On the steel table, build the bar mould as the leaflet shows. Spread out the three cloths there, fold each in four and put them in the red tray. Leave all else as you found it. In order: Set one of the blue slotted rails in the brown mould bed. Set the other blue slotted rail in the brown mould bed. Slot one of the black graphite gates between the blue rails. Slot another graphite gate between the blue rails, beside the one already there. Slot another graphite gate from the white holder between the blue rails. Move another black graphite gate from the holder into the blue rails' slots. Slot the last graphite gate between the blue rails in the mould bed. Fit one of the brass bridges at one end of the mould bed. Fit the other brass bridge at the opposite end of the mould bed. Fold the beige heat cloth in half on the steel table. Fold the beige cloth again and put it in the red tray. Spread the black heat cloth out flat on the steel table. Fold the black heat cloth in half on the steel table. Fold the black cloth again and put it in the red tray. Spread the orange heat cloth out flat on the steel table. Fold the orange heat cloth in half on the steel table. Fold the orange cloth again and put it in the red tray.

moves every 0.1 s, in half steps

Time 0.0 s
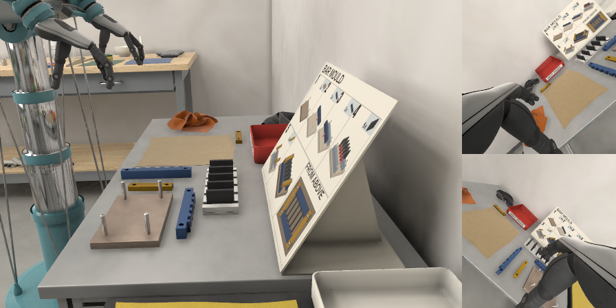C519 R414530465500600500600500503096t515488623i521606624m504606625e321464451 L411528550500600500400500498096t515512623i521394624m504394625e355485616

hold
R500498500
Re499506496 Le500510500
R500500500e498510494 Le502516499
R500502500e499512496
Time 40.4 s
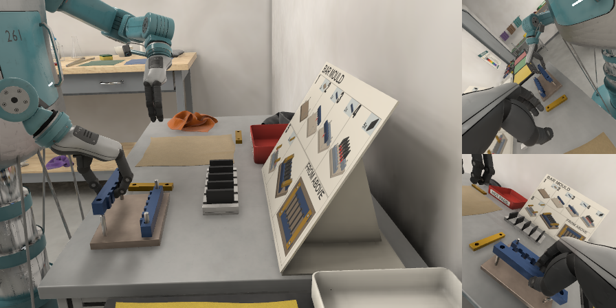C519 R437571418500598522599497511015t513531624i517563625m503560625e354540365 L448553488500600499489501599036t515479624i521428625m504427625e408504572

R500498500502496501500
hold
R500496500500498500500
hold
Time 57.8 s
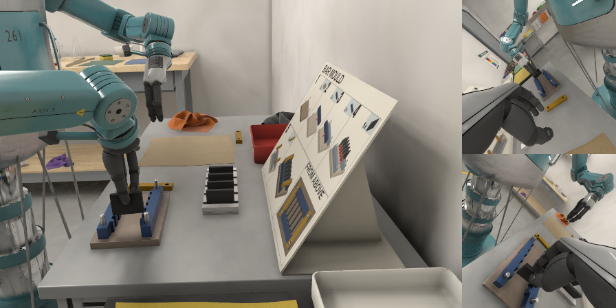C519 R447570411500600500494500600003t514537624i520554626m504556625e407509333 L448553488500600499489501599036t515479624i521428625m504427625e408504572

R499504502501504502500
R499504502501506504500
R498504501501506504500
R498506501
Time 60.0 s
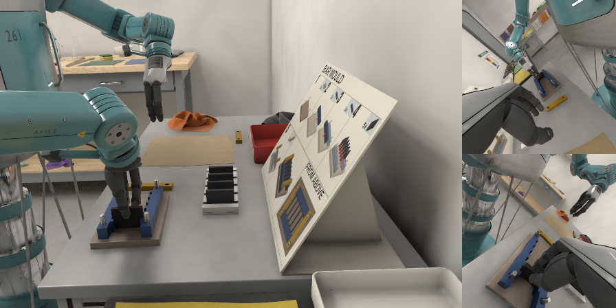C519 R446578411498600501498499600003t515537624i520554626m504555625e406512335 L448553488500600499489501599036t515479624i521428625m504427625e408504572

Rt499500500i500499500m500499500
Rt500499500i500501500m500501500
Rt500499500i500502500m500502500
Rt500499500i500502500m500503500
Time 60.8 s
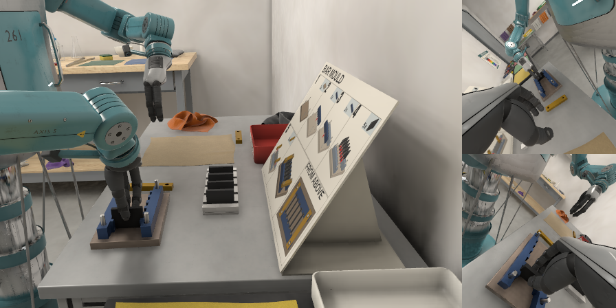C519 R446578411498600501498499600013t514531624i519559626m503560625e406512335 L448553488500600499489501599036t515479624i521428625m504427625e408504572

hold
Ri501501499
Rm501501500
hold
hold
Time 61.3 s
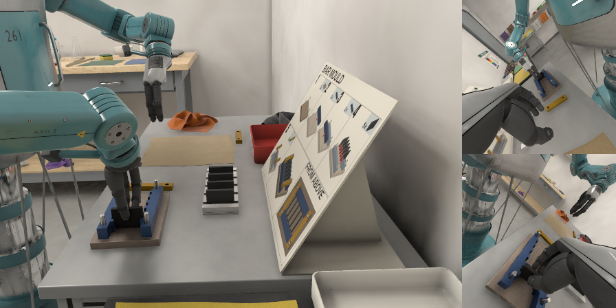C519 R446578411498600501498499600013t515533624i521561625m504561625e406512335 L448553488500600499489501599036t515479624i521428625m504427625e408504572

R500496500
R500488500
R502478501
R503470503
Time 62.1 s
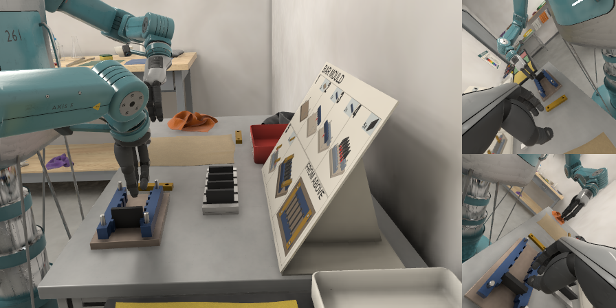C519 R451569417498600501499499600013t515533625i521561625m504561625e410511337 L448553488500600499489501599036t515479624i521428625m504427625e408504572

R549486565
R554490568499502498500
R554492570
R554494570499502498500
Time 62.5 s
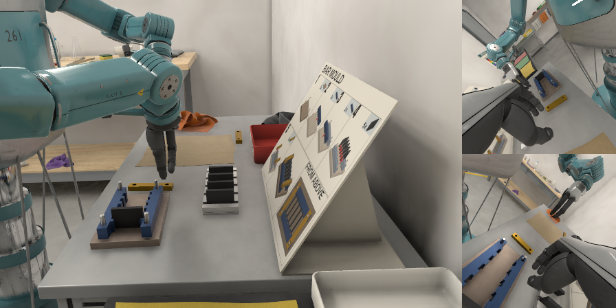C519 R463566432498600500500500600013t515533624i521561625m504561625e422515350 L448553488500600499489501599036t515479624i521428625m504427625e408504572

R556498570
R554502570
R555506572499500498500
R555510572
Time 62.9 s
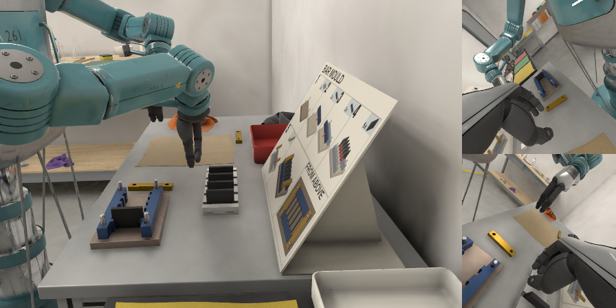C519 R473567445498600500500500600013t515533624i521561625m504561625e431516366 L448553488500600499489501599036t515479624i521428625m504427625e408504572

R552512569
R549514565
R544518556
R537520546
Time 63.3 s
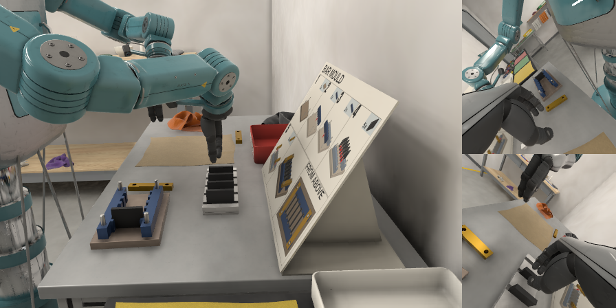C519 R484571460499600500500500600013t515533624i521561625m504561625e438515384 L448553488500600499489501599036t515479624i521428625m504427625e408504572

R524522529
R515522517
R508518506
R503512503
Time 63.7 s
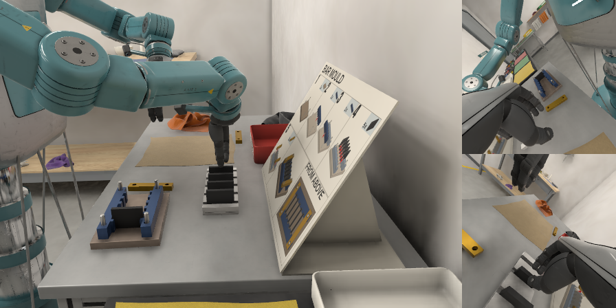C519 R487575463499600500500500600013t515533624i521561625m504561625e439515392 L448553488500600499489501599036t515479624i521428625m504427625e408504572

hold
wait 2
R499502498t500497500i500503500m500503500
R500506500
R500512500
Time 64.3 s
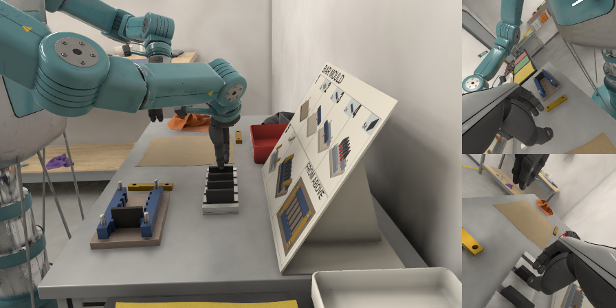C519 R487576463499600500500500600017t515531625i521563625m504563625e438515393 L448553488500600499489501599036t515479624i521428625m504427625e408504572

R500514500
R500516500499500498500
R498516501
R498512501
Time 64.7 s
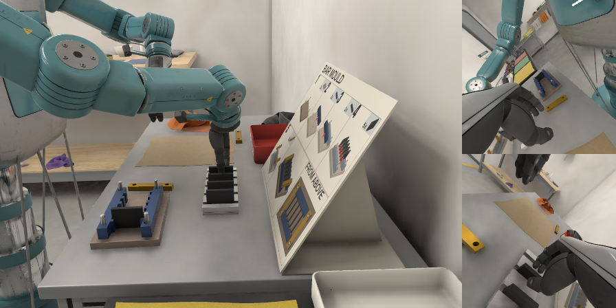C519 R487579463500600500500500600019t515530625i521564625m504564625e438516394 L448553488500600499489501599036t515479624i521428625m504427625e408504572

R500508500
hold
hold
hold
Rt500506500i500495500m500495500
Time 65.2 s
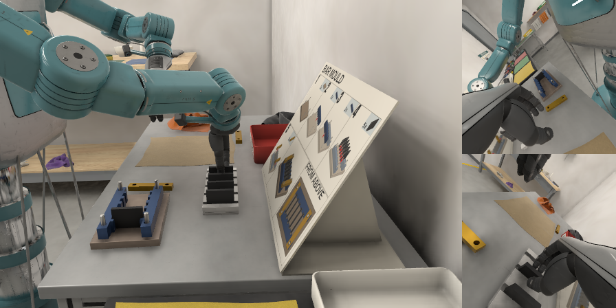C519 R487580463500600500500500600019t515530625i521564625m504564625e437516394 L448553488500600499489501599036t515479624i521428625m504427625e408504572

hold
Rt500506500i500495500m500495500
Rt500505500i500495500m500494500
Rt500505500i500495500m500495500
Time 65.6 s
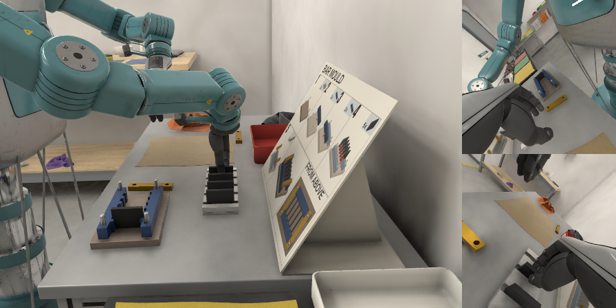C519 R487580463500600500500500600006t515536625i521558626m504557626e437516394 L448553488500600499489501599036t515479624i521428625m504427625e408504572

Rt500503500i500495500m500494500
Rt500504498i500497499m500498499
Rt501512495i500494497m500497497
Rt502519492i499491495m500495496
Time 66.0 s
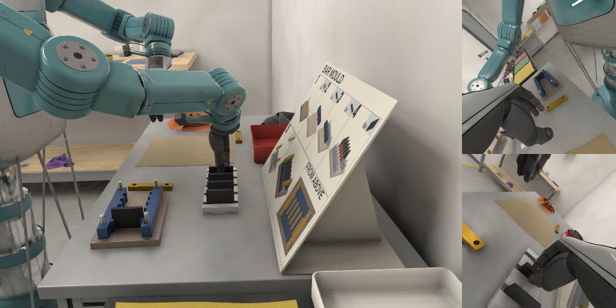C519 R487580463500600500500500600003t515537624i521556625m504556625e437516394 L448553488500600499489501599036t515479624i521428625m504427625e408504572

Rt502520493i499489496m500494497
Rt502518493
Rt502517494i499489496
Ri499488495
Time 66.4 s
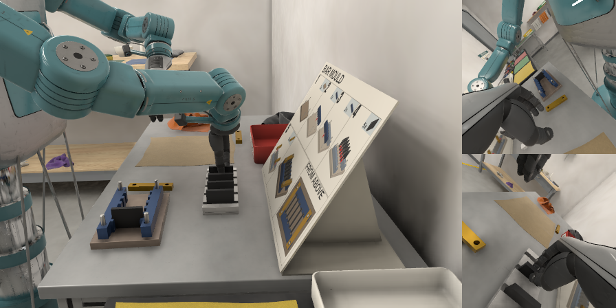C519 R487580463500600500500500600002t515538624i520556625m504556625e437516394 L448553488500600499489501599036t515479624i521428625m504427625e408504572

hold
hold
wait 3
R500496500
R500492500
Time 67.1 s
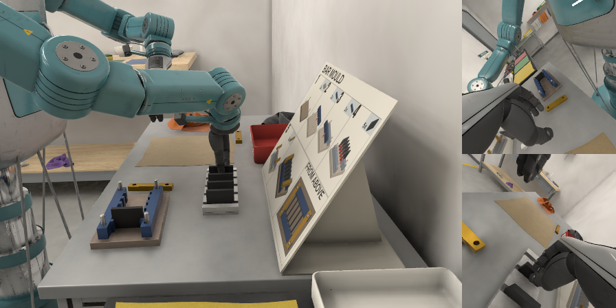C519 R487580463500600500500500600002t515538624i520556625m504556625e437516394 L448553488500600499489501599036t515479624i521428625m504427625e408504572

R499484498
R499478498
R498470501
R498462501e509486479
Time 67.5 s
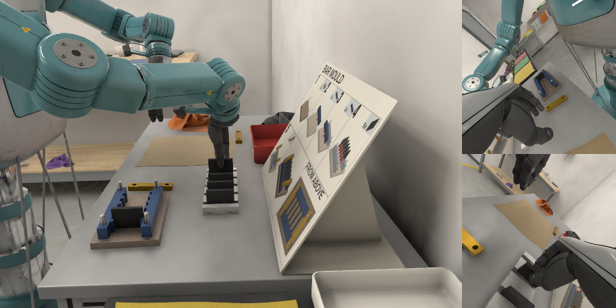C519 R487574463500600500500500600002t515538624i520556625m504556625e438515392 L448553488500600499489501599036t515479624i521428625m504427625e408504572

R495454497e510484475
R492450494e507486471
R482456486e500492463
R474466474
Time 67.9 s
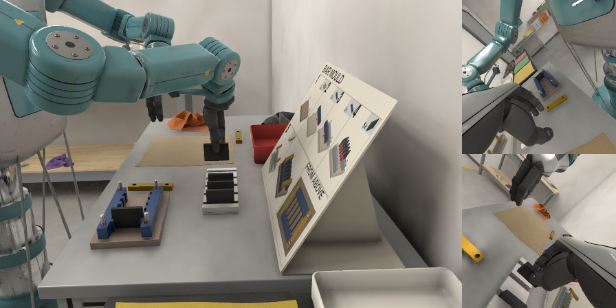C519 R484565461500600500500500600002t515538624i520556625m504556625e440513386 L448553488500600499489501599036t515479624i521428625m504427625e408504572

R464482458
R455492448502500501500
R449498441
R448498438
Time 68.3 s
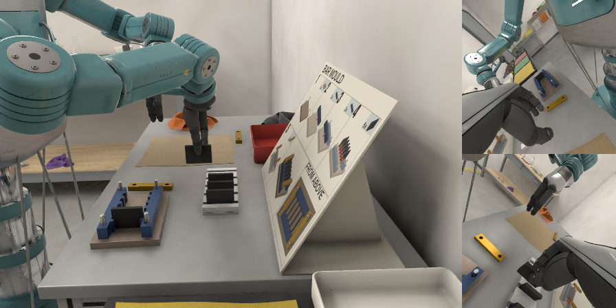C519 R475563450500600501501499600002t515538624i520556625m504556625e435515371 L448553488500600499489501599036t515479624i521428625m504427625e408504572

R448500438501498502500
R446500438
R446500438
R448500438501500504500
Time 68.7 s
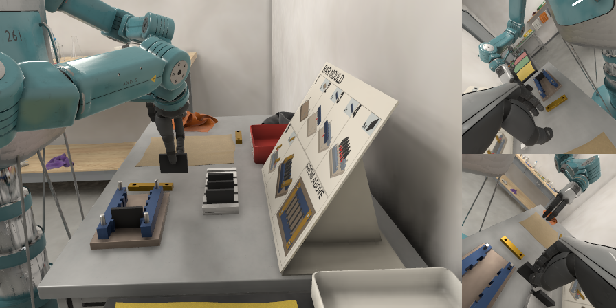C519 R463563436500600501500499600002t515538624i520556625m504556625e426515356 L448553488500600499489501599036t515479624i521428625m504427625e408504572

R448502438
R448502439
R449502441501498502500
R454502444
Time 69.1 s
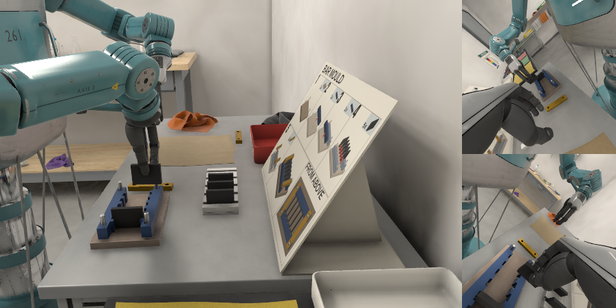C519 R452563424498600502499498600002t515538624i520556625m504556625e416513342 L448553488500600499489501599036t515479624i521428625m504427625e408504572

R463508454t501517493
R471514469
R481520482
R489524491
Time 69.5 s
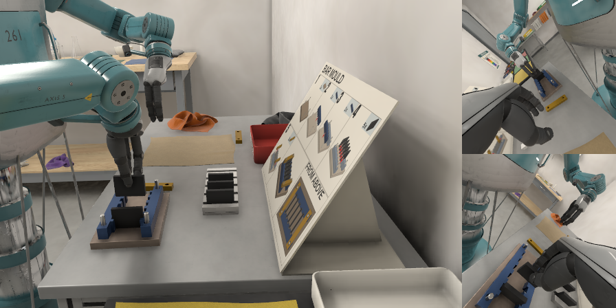C519 R447566418498600502499498600002t515538624i520556625m504556625e409511336 L448553488500600499489501599036t515479624i521428625m504427625e408504572

R495526495e498500499
R497524497
R499516498
R498510499
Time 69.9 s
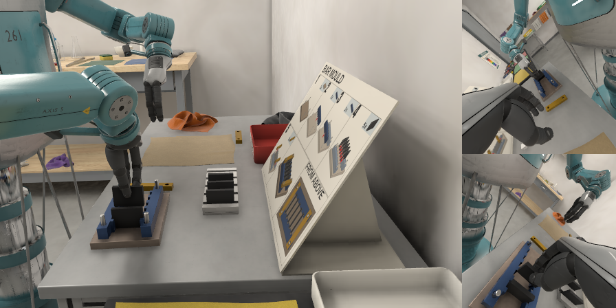C519 R446570417498600502499498600002t515538624i520556625m504556625e408511336 L448553488500600499489501599036t515479624i521428625m504427625e408504572

hold
hold
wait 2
R500500500500498500500
R500502500498496501500
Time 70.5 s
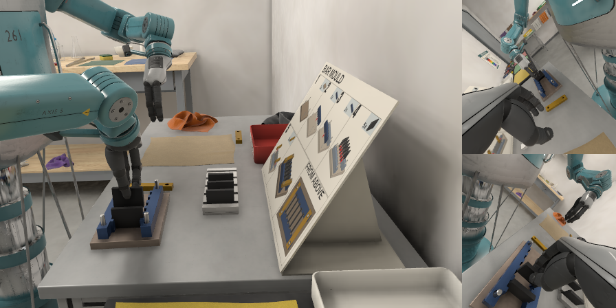C519 R446571417498600502498498600002t515538624i520556625m504556625e408511336 L448553488500600499489501599036t515479624i521428625m504427625e408504572

R502504499498494501500
R502504499500494500500
R500502500500494500500
R500502500500494500500
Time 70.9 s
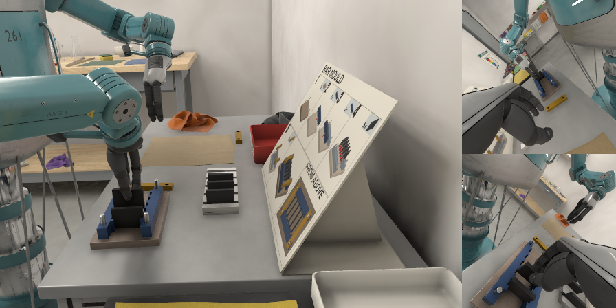C519 R446572417498600501494499600002t515538624i520556625m504556625e409512337 L448553488500600499489501599036t515479624i521428625m504427625e408504572

R502504499
R500506500
R500506500
R500506500
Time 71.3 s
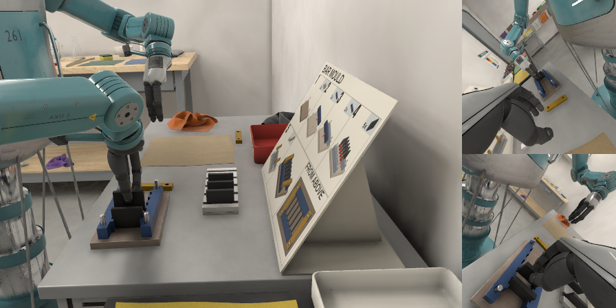C519 R446573417498600501493499600002t515538624i520556625m504556625e409512337 L448553488500600499489501599036t515479624i521428625m504427625e408504572

R500506500
R500506500
R500508500
R500508500
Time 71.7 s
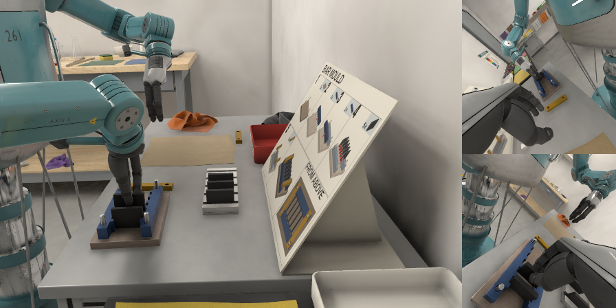C519 R446574417498600501493499600002t515538624i520556625m504556625e409513337 L448553488500600499489501599036t515479624i521428625m504427625e408504572

R500510500
R500510500
R498508501
R498506501
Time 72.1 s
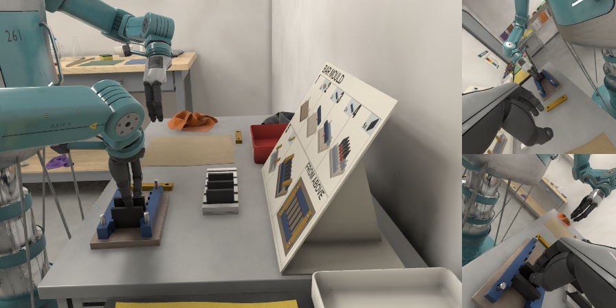C519 R446576417498600501493499600002t515538624i520556625m504556625e409514338 L448553488500600499489501599036t515479624i521428625m504427625e408504572

R500502500
hold
hold
R501500502t500509498i500494498m500497499
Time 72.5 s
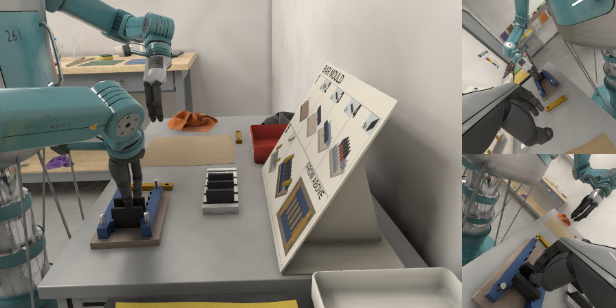C519 R446576417498600501493499600002t515538624i520556625m504556625e409514338 L448553488500600499489501599036t515479624i521428625m504427625e408504572

R499500504t499500500i500499500m500499500
R499500504t500499500i500501500m500501500
Rt500499500i500502500m500502500
Rt500499499i500502499m500503499
